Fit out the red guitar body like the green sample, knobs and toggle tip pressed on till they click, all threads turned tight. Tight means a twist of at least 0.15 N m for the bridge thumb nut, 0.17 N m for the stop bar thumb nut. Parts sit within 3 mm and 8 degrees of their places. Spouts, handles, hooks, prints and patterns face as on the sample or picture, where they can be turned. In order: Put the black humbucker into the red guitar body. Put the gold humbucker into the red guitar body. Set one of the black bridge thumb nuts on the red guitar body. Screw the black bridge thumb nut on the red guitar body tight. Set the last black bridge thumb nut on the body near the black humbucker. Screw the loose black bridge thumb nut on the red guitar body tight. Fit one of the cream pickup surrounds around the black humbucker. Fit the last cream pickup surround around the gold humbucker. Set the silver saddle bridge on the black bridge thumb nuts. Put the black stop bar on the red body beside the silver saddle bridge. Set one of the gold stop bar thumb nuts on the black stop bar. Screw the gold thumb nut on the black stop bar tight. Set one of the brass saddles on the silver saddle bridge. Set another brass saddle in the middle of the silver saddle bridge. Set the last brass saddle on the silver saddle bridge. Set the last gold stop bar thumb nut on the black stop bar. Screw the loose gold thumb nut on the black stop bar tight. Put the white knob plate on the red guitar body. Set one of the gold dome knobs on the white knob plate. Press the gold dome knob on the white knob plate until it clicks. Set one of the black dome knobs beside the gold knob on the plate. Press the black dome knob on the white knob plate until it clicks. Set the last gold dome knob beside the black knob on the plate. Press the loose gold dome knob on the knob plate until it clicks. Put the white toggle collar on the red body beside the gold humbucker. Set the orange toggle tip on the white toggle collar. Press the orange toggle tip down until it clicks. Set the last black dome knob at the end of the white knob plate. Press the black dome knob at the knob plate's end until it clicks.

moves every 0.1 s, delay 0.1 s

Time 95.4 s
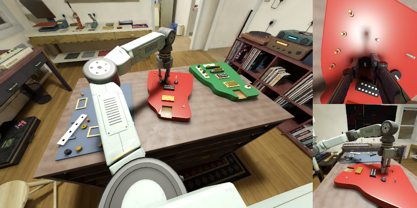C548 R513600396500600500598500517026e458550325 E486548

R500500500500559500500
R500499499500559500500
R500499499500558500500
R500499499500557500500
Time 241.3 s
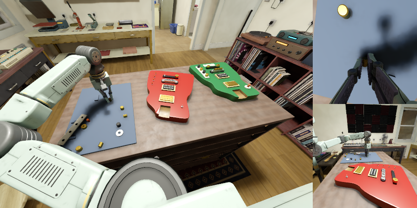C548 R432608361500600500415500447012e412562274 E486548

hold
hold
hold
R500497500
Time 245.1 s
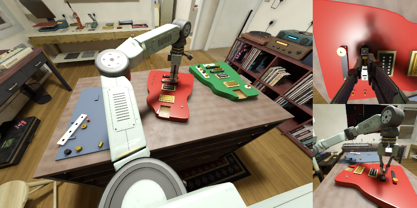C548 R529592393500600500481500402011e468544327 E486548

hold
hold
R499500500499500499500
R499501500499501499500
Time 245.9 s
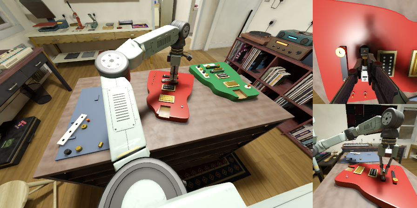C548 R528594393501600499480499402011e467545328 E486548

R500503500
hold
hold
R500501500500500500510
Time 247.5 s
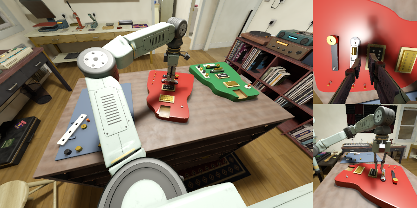C548 R521590385500600501493501400019e460541322 E486548

R461501456499479500500e453499466
R462500456499480500500e458496463
R462500456499480500500e458506464
R463500457499480500500e461509463
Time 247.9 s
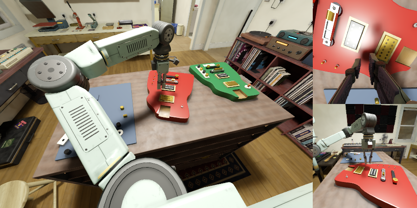C548 R505590367500600501522501402019e440541309 E486548

R462500457499479500500
R462500457499480500500
R462500457499480500500
R462500457498480500500
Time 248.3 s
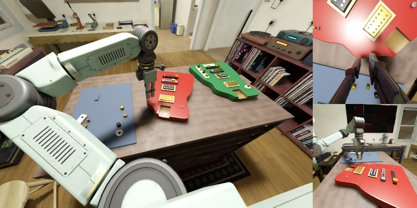C548 R490590349500600501549501413019e425543291 E486548

R462500456498479500500
R462500456499479500500
R462500456499480500500
R462500457499480500500
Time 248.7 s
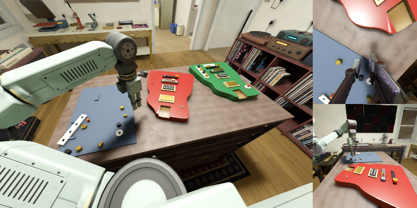C548 R474590331500600501573500431019e415543267 E486548

R462500457499480500500
R462500457499480500500e502503433
R462501456499480500500e508503431
R462505456499479500500
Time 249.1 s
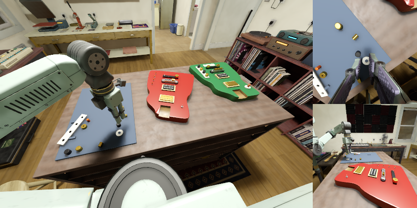C548 R458590313500600501589500454019e413545239 E486548

R463510458499480500500
R467516463499482500500
R474520471499486500500
R484518481499492500500
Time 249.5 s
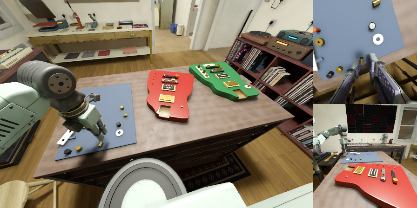C548 R444595296501600500598499480019e418551213 E486548

R492512492
R497506498500499501500
hold
hold
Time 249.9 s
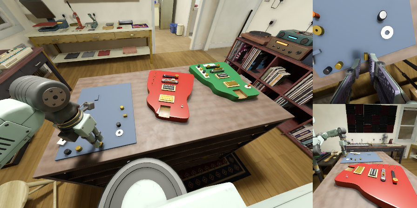C548 R441599293500600500599500485019e420556206 E486548

hold
R502502501
R503504501500499500500
R502509501
R500513501
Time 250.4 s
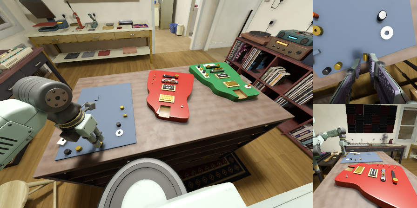C548 R441600293500600500599500486019e420555207 E486548

R500516501
R500516500
R500511500
R500506500
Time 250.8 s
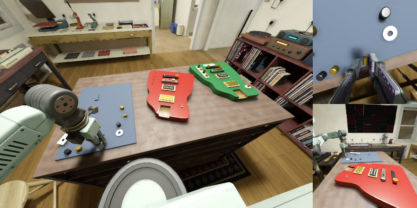C548 R441606293500600500599500486019e419558207 E486548

R500502500
hold
hold
R500500500500500500481
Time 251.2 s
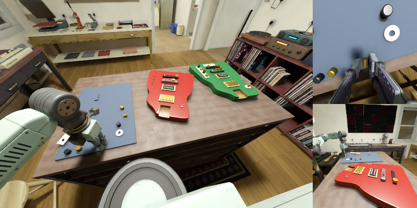C548 R442608293500600500599500486019e419559206 E486548

hold
hold
hold
hold
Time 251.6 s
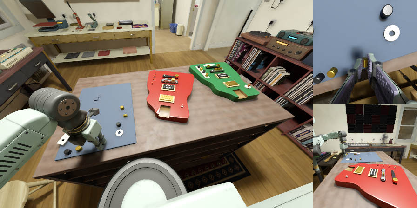C548 R442608293500600500599500486011e419559206 E486548

hold
hold
hold
R500497500
R500492500
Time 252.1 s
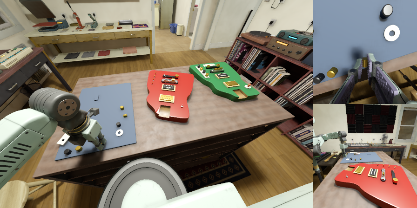C548 R442608293500600500599500486011e419559206 E486548

R502483502500499500500
R505474506500497500500
R513468516499493500500
R521467526499489500500
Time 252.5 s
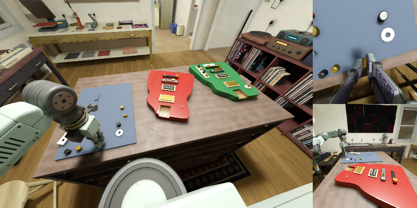C548 R442601294500600500599500488011e419555208 E486548

R528472535500486500500
R532479539501483500500e493474552
R533488541501482499500e489489559
R532496541501483499500e490497560
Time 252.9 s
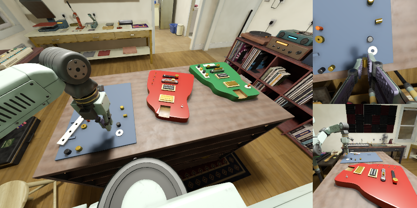C548 R453589308499600499600501507011e417541226 E486548

R533500541500483499500e494500563
R533500540500482500500e497503563
R533500541501482500500e502504562
R533500542501482500500e506506562
